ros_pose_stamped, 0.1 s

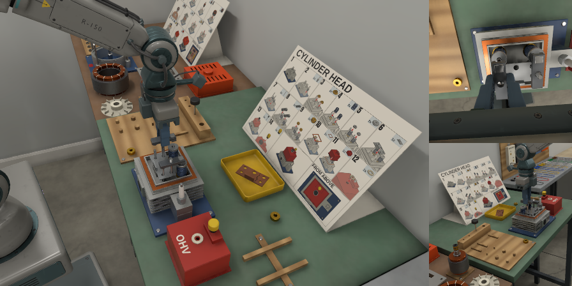R 452 -70 949, 0 0 -100, -19 -98 0, 17. Base. Camera 188 -606 1454, 46 59 -66, 81 -58 5
pose: {position: {x: 0.4521, y: -0.0704, z: 0.9486}, orientation: {x: -0.995, y: 0.098, z: -0.001, w: 0.001}}
gripper: {position: 0.0168}
base: {forward: 0.0000, left: 0.0000, turn_left: 0.000}

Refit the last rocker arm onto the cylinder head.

pose: {position: {x: 0.4521, y: -0.0703, z: 0.9435}, orientation: {x: -0.995, y: 0.098, z: -0.002, w: 0.001}}
gripper: {position: 0.0078}
base: {forward: -0.0001, left: 0.0000, turn_left: 0.000}
